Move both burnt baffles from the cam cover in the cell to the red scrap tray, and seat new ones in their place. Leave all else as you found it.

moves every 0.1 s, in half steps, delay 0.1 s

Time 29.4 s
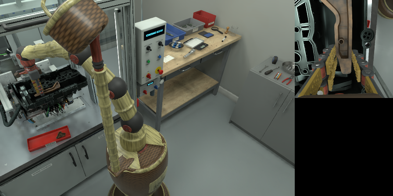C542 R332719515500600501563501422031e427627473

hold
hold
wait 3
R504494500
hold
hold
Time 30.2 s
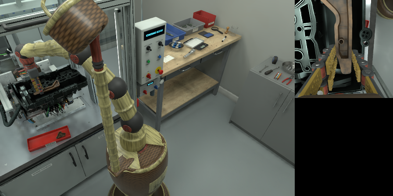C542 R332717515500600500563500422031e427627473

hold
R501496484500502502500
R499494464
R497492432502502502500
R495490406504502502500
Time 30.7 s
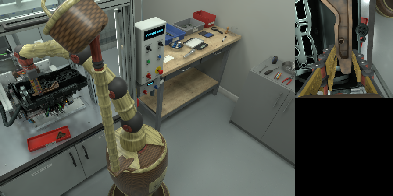C542 R331717508499600501562501422031e428625470

R492488384504504504500
R489488372504504504500
R488488368504504504500
R489490370504504504500
R489500382502506504500
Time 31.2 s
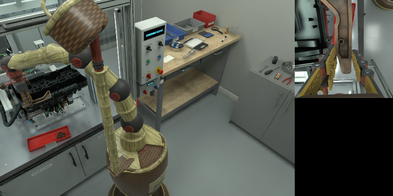C542 R328715477496600506559508420031e432621456

R490516396502506504500
R491548426502504504500
R493578454504504504500
R495608484504504504500
R496620500504504506500
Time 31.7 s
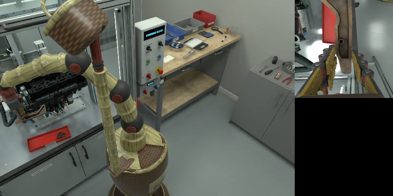C542 R325730460494599511555512418031e428624449

R499630508504504506500
R497630510504504506500
R495626512504504504500
R489622519504506504500
R482610527506506506500
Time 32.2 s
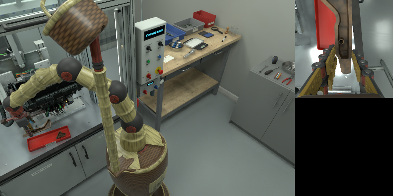C542 R322763462492599514552516416031e415635450

R477602536506504506500
R469590542506504506500
R465584547506504506500
R467576545506504506500
R473568540504504506500
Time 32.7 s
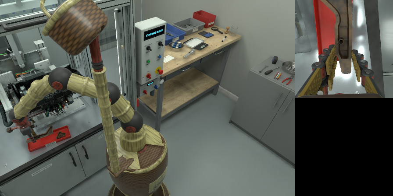C542 R314787472490598519548522415031e402651453

R480548532504502504500
R487530521
R493510511502500502500
hold
R502496502
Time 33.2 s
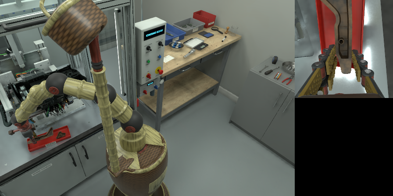C542 R311795476489597521546524415031e397657455

hold
hold
hold
R502502500
R502510502
R502520502498500500500
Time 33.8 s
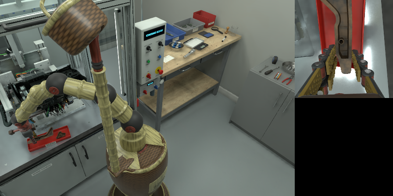C542 R311796476489597521546524415031e397658455

R500528504
R500530504
R498528504
R500524504500500500500
R500518504
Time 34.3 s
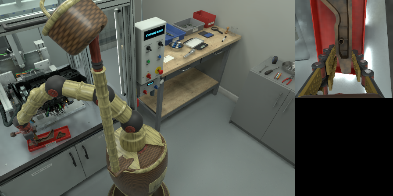C542 R310804477489597521546523415031e394664456

R500512504
R502506504500500500510
R502502502500500500509
hold
hold
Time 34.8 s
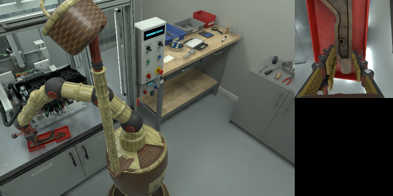C542 R310807478489597520546523414031e393666456

Re488500503
hold
hold
hold
hold
hold
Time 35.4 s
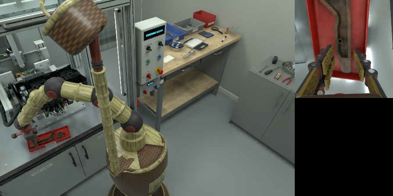C542 R310807478489597520546523414040e392665456

R504488498
R506476496
R511454487500498500500
R518434479498496500540
R526412468498492498540
R535398459498486496540
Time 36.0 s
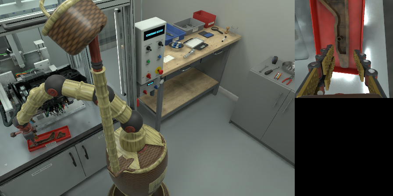C542 R312797475489597520548523415040e398656454

R545390457498482496540
R557394460498482496540
R573406481498482494537
R588422502498480494500
R604438525498480494500
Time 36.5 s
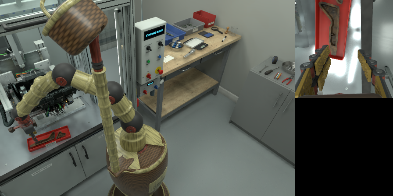C542 R326773467488598517561520424066e417635451

R617448540500480494500
R622454547499480492500
R624456549499480492500
R624458549497482492500
R624458549500482494500
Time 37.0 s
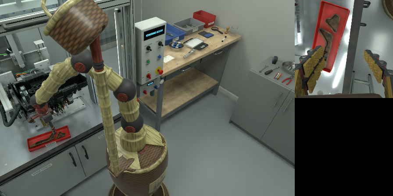C542 R355761477489598514575517436082e442621455

R624456551500480494500
R624456551499480492500
R622456551499480492500
R622458549501482492500
R624458549502482494500
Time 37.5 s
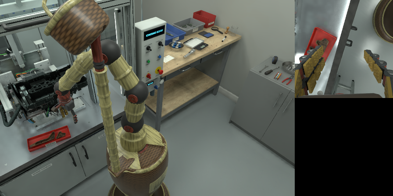C542 R385750490490599511585514450082e469613454

R624456549502480494500
R624456551501480492500
R624456551501482492500
R622458551501482492500
R622456551501480492500
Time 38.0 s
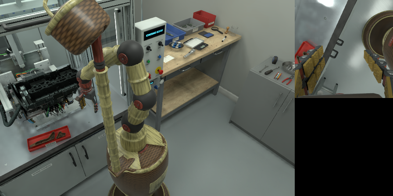C542 R416740502492599511593511465082e490610442

R624458551503480492500
R624458551503480492500
R624458551503482492500
R624456551503482492500
R624456551503482492500e473496462
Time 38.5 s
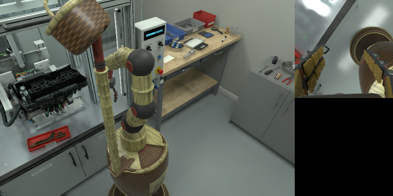C542 R446730515493599511598508482082e495611426

R624456551503480492500
R624458551503480492500
R626458551503482492500
R626456553503482492500
R626456551503480492500
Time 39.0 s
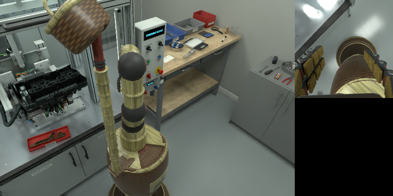C542 R477719527495599512600506499082e484610424

R624456551505480492500
R622452551510478493500
R618444552518476497500
R614436552526472500500
R610428550534470504500
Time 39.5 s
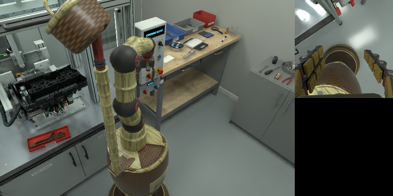C542 R506707540493598520598503520082e478608433

R606426548541468507500
R598428547541470511500
R587436542535474511500
R566452531527480508500
R544466521518486505500
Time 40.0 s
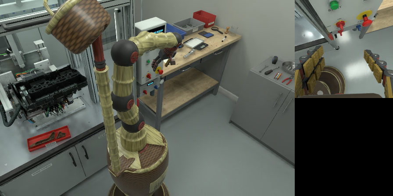C542 R530691552476586545589502545082e481607445

R521482509
R506490502504498502500
R500496498502500500500
hold
hold
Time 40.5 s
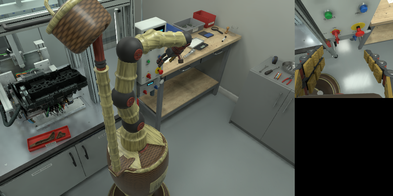C542 R534688554472583549587501549082e483607447

hold
hold
R496498496
hold
hold
R500496496
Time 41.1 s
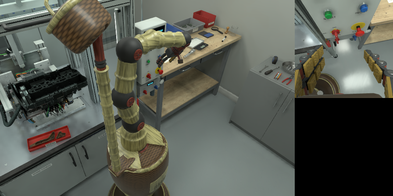C542 R533688554472583549587500549082e483607446

hold
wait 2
B500497500
B500493500
B500489500
B501485500
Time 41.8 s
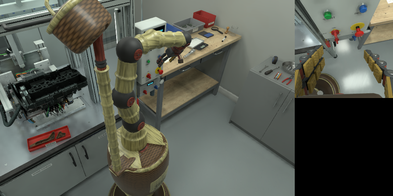C542 R535688555472583549587500549082e485607448

B501481500
B501477500
B500473500
B500469501
B501465501
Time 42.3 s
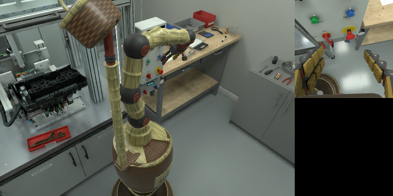C542 R543688564472583549587500549082e493607457

B501461500
B501458500
B501455500
B501452501
B501449501
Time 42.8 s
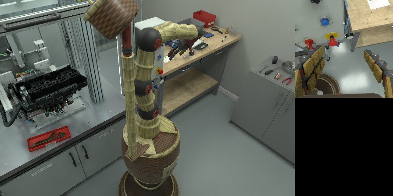C542 R557688580472583549587500549082e507607473

B501446501
B502443500
B502440500
B501438500
B501436501
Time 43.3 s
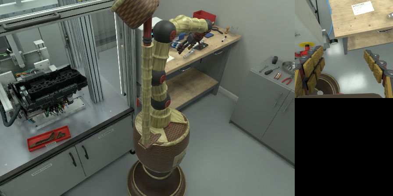C542 R577688602472583549587500549082e527607495

B502435501
B502433501
B501432500
B501430500
B502429501
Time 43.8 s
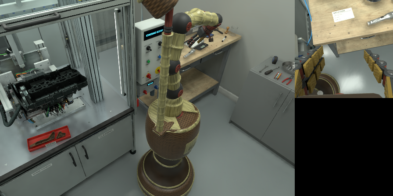C542 R599688628472583549587500550082e550607520

B502429501
B502429501
B502428500
B502428500
B501428501
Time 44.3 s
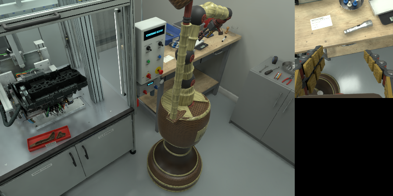C542 R623688655472583549587500550082e574607547

B501429501
B502429501
B502430500
B502432500
B501434501
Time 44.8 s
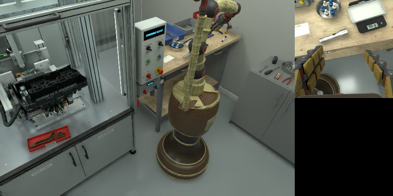C542 R647688682472583548587500550082e598607574

B501435501
B501436501
B502438500
B502441500
B501444500
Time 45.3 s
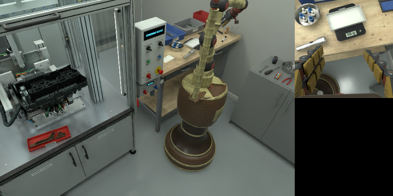C542 R668688706472583548587500550082e619607597

B501446501
B501449501
B501452501
B501456500
B501459500
